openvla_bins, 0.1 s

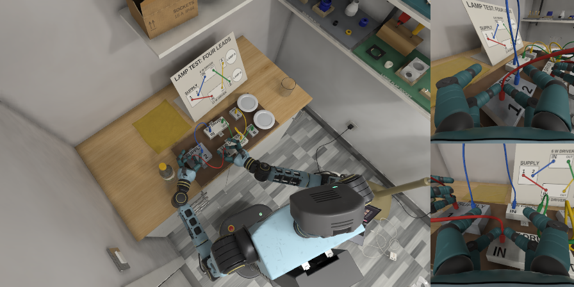R 48 21 1229, -76 -50 42, 62 -74 26, 66, tips 19 -41 131, 19 41 131, -19 9 127, -19 -9 127. L -113 59 1200, 20 -85 48, 98 19 -8, 66, tips 19 41 131, 19 -41 131, -19 -9 127, -19 9 127. Base. Camera 1260, 0 -35 -94

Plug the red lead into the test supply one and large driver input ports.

128 128 129 128 128 128 152 128 128 128 128 128 128 128 128 128 128 128 128 128 129 129 128 128 128 151 128 128 128 128 128 128 128 128 128 128 128 128 128 128 128
